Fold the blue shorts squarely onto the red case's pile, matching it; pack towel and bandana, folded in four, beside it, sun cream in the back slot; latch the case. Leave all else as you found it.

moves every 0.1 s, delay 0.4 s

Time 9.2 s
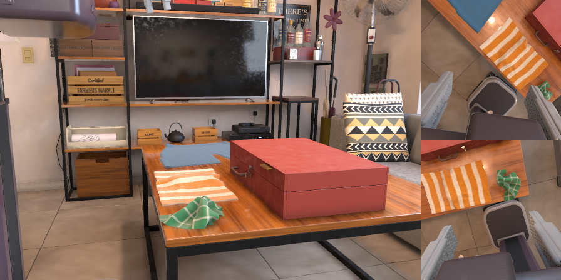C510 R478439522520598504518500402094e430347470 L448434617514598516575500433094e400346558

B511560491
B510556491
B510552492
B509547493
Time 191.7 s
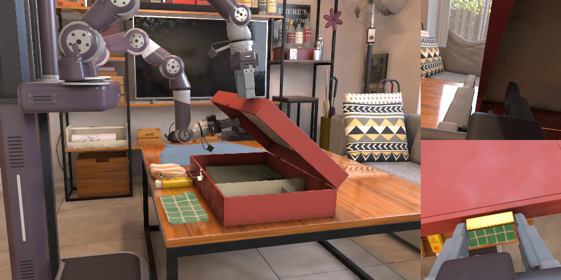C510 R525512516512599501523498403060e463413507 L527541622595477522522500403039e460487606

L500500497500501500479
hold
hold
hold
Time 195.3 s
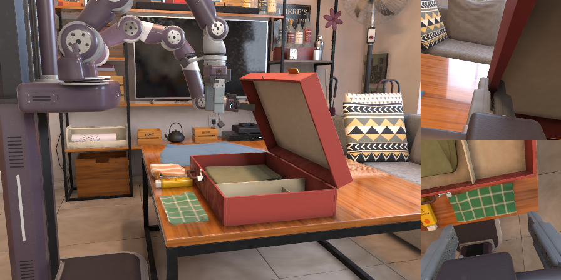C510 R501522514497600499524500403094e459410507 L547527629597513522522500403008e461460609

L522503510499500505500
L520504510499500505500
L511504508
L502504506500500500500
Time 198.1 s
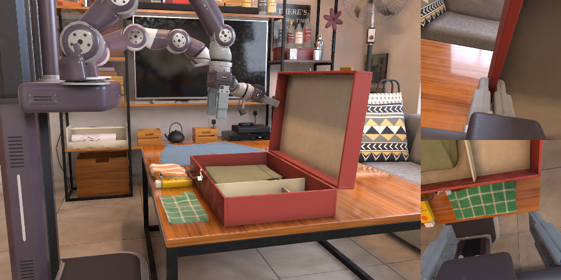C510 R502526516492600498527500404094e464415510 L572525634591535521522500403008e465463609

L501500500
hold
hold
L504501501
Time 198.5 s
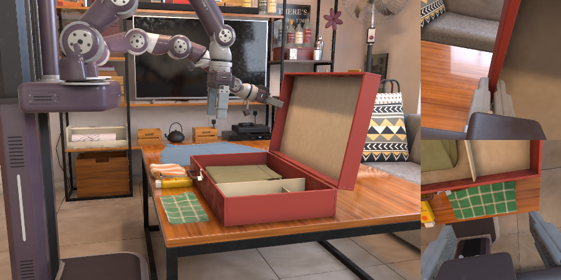C510 R502526516492600498527500404094e464415509 L576526635591535521522500403008e467468610

L507502502
L510503503
L510503503
L506502502
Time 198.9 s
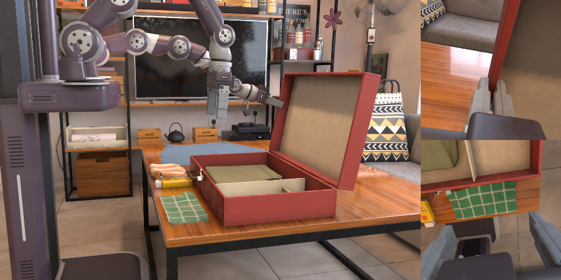C510 R502526516492600498527500404094e464415510 L576526635591535521522500403008e467469610

hold
hold
L500501501
L498501500
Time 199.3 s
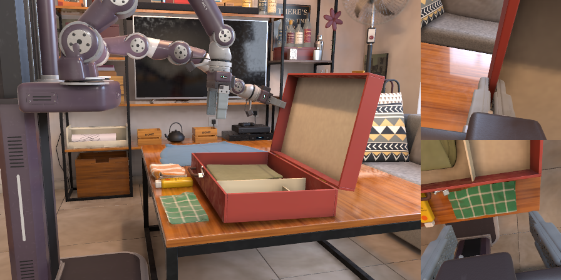C510 R502526516492600498527500404094e464415510 L580526636591535520522500402008e467474610

L496500500
L496500500
L496500500
L496500500
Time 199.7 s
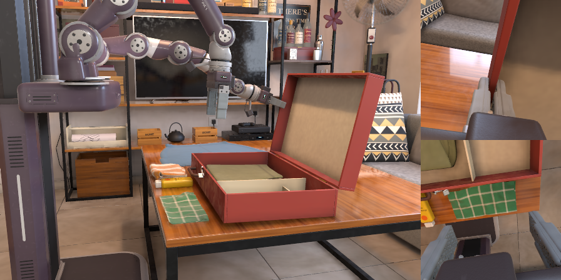C510 R502526516492600498527500404094e464415510 L579526636592534521522500402008e467474610

L496500500
L494499499
hold
hold
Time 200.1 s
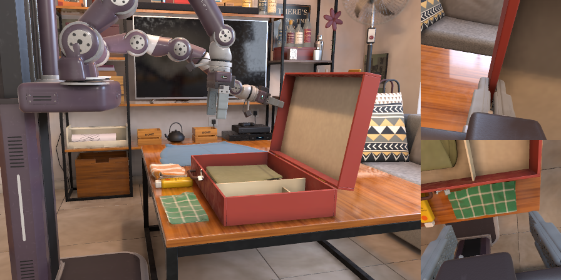C510 R502526516492600498527500404094e464415510 L577526636592532521522500402008e467471610

hold
hold
L497500500499500502510
L497500501499500502528
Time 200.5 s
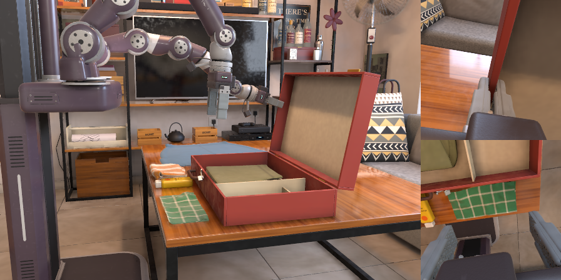C510 R502526516492600498527500404094e464415509 L577526635592532521522500402008e467469610

L498500501
L499497500
L492496498
L485493497500500500503
L482492496
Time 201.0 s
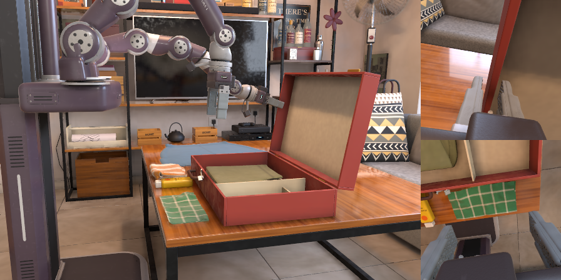C510 R502526516492600498527500404094e464415509 L576526636592533520522500402035e466469610

L482493496
L482493496
L482493495500500501506
L478496494499500507500
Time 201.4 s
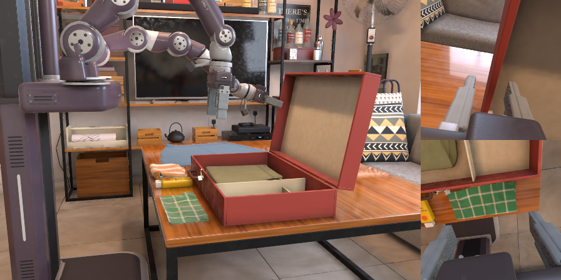C510 R502526516492600498527500404094e464415509 L573525635592534520522500402039e466464610

L475499492497500514505
L473500491496500517500
L472500491496500517505
L472500491496500517500
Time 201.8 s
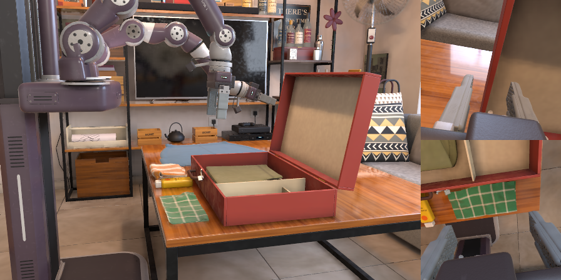C510 R502526516492600498527500404094e464415509 L565522633592534520522500402045e463455609

L472500491496500517505
L474499491496500516500
Re500501500 L476499492496500515500e498481498
Re501502500 L475499493497499515505e499481498
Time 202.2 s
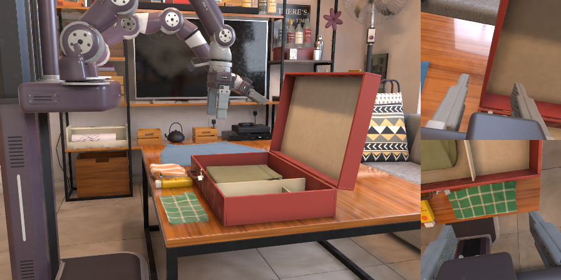C510 R502526516492600498527500404094e464415509 L554522630582555518522500402055e459442608

L472500491496500516500e496485498
L471500489496501517505e494489497
L471499488495501517500e495492497
L470499487496501517506e496493496
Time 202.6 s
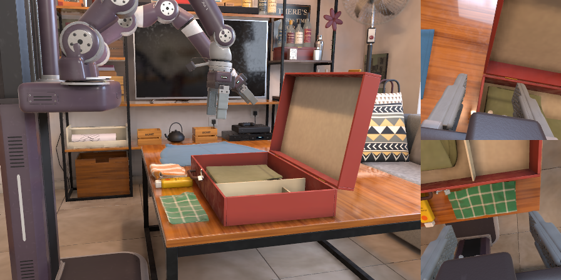C510 R502526516492600498527500404094e464415509 L543522627567573515522500402060e455433606

L470499481497503516500e496492493
L469500476498504515506e497493491
L469500474498504515500e497494490
L469500474497505515506e498496490
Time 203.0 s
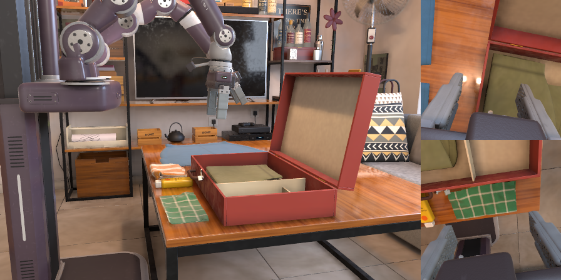C510 R502526516492600498527500404094e464415509 L531523623547588510522500402070e452427605

L469499475497505515500e499496491
L469500475497505515506e500497490
L469500475497505515500e500499490
L472499473498504513500e500499488
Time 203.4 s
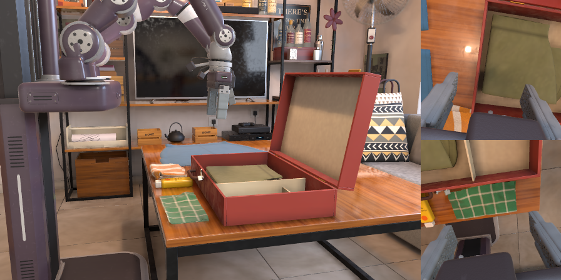C510 R502526516492600498527500404094e464415510 L518523613527596506517501401082e450423601

L479499470499502509500e500499485
L483499468499502507500e500499484
L484499467499502506500e500499484
L484499467499501506500e500499483
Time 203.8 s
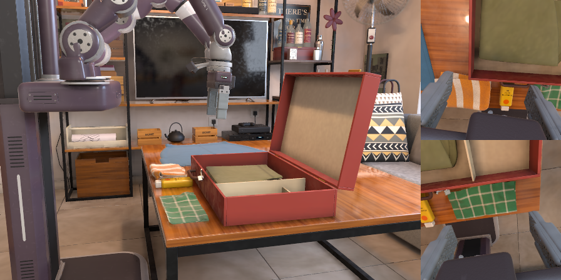C510 R502526516492600498527500404094e464415510 L504523603505600501510500400094e449421597

L484499467499501506500e500500483
L487499475499501504500e499501487
L493499488499501502500e500501494
Le501502499
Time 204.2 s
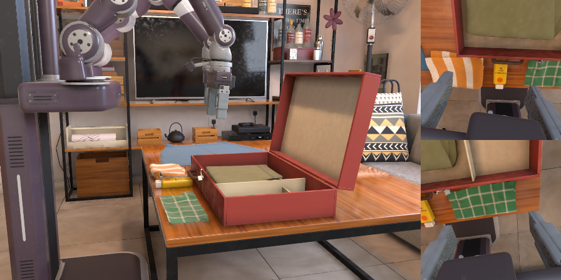C510 R502526516492600498527500404094e464415510 L496523589494600500506500400094e448420590

hold
L499500501500500500500
hold
hold
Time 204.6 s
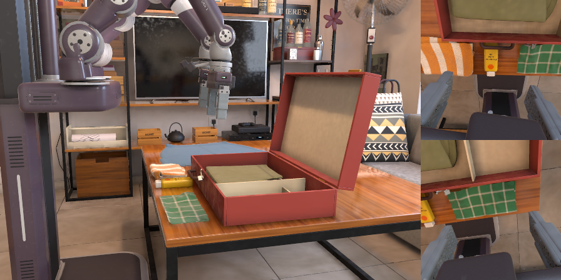C510 R502526516492600498527500404094e464415510 L491523579488599500505500400094e448419585

B500502500
B498506500
B496513500
B494520500
R498498502499500500500 B492527500
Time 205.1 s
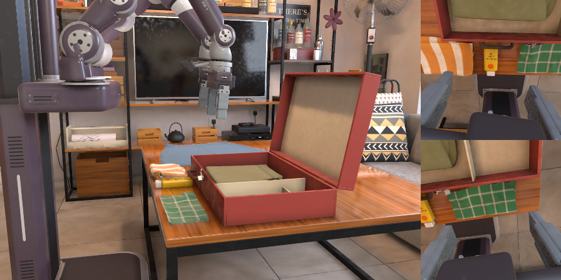C510 R502526516492600498527500404094e464415509 L491523579488599499505500400094e448419585

B490533500
B489539500
B487545500
B486550500
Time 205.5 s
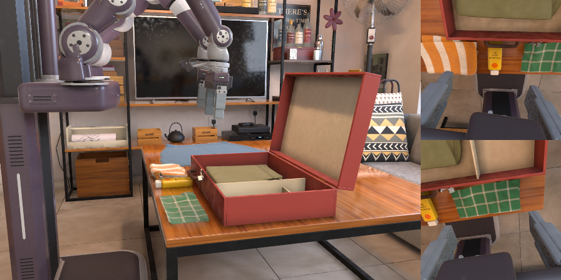C510 R500526521492600498527500404094e461415514 L489523584488599500505500400094e445419590

B484555500
B483559500
B482562500
B481564500
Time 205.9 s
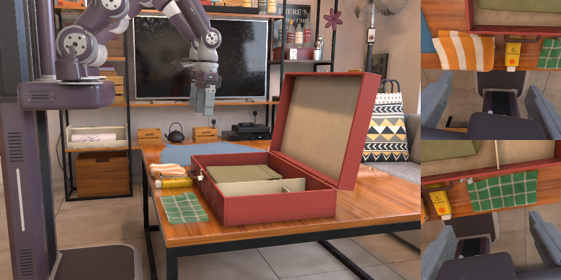C510 R491526536492600498527500404094e453415530 L480523599488599500505500400094e436419605

B481566500
B481568500
B480568500
B480568500
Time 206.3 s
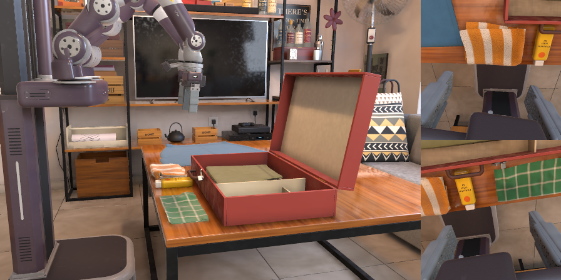C510 R478526559492600497527500404094e440415553 L467523623488599499505500400094e423419628

B481567500
B481566500
B481563500
B482560500
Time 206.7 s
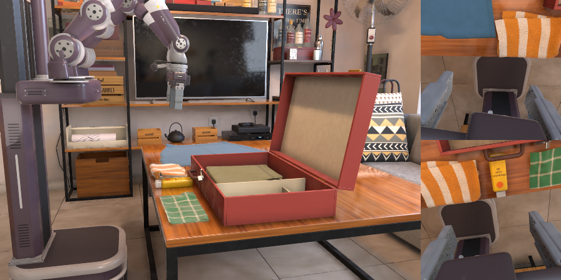C510 R463526586492600497527500404094e425415580 L452523650488599499505500400094e408419655

L499499499 B484557500
B485553500
B486548500
B488542500
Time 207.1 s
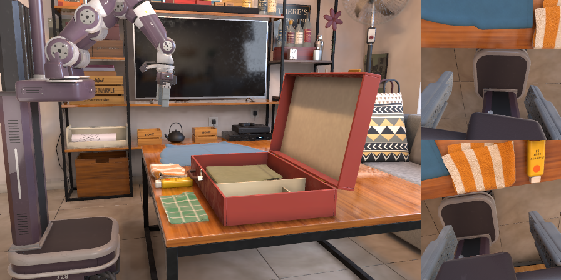C510 R448526613492600497527500404094e410415606 L437523676488599499505500400094e394420682

B489537500
B491531500
B493524500
B495517500
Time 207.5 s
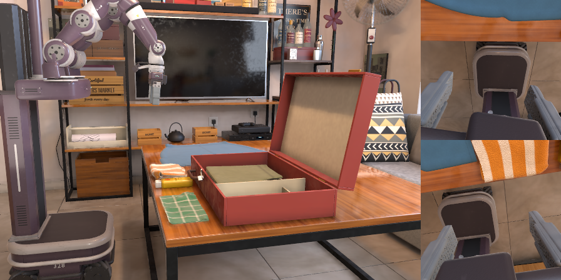C510 R436526635492600497527499404094e398415628 L426523698488599499505500400094e382420703

B497510500
hold
hold
hold
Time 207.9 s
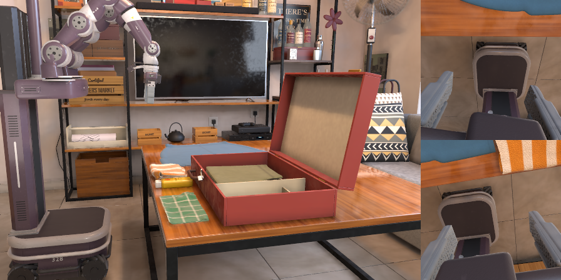C510 R429526647492600497527499404094e391415640 L418523710488599499505500400094e375420716

hold
hold
R499500501 L499500501
R499505500e501506500 L499505500e501507500
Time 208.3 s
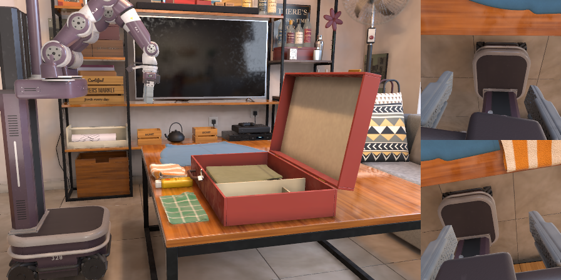C510 R428526649492600497527500404094e390415643 L417523712488599499505500400094e374420718

R499513500e500514500 L499513500e500515500
R499520500e501521500 L499520500e501521500
R499524500e503524501 L499524500e503523500
R499524500e503523501 L499524500e503523500
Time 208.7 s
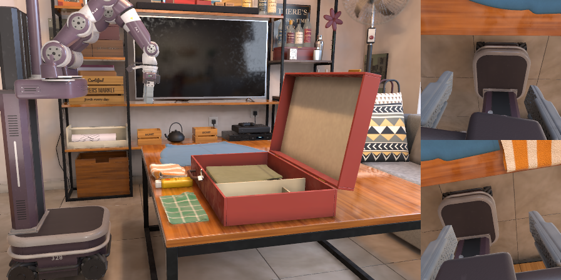C510 R428526649492600497527500404094e390415643 L417523712488599499505500400094e374420718

R499521500e501521500 L499521500e501521500
R499516500e499519500 L499516500e499519500
R499509500e497514499 L499509500e497515501
hold
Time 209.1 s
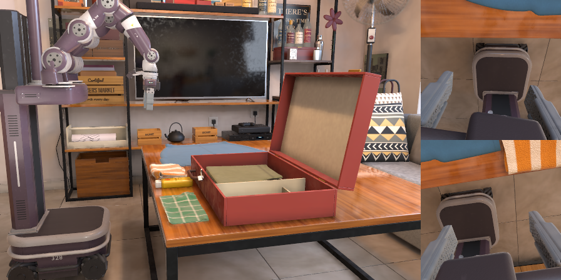C510 R428535649492600497527500404094e391423643 L417532712488599499505500400094e374428718

hold
hold
hold
hold
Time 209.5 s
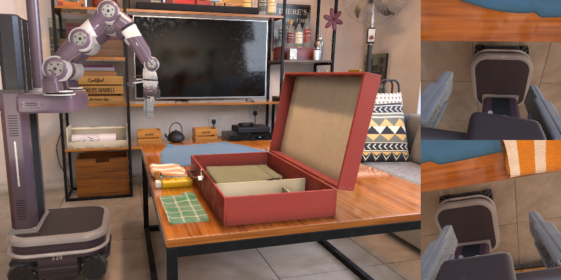C510 R428542649492600497527500404094e390431643 L417540712488599499505500400094e374436718

R503504504500507499496 L503505508501492499496
R507509507500514499492 L507510515501485499493
R509511508500516499500 L508512517501483499500
R509510508500515498497 L508512517501482498496
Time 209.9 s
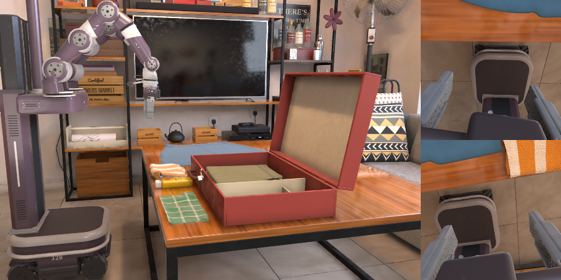C510 R428542649492600497527500404094e390431643 L417540712488599499505500400094e373436718

R508510508500515498500 L508512517501482498500
R507510508500516499496 L508512517502483498496
R508510508500516498500 L509512517502483498500
R509510508500516498496 L509511517501482498496
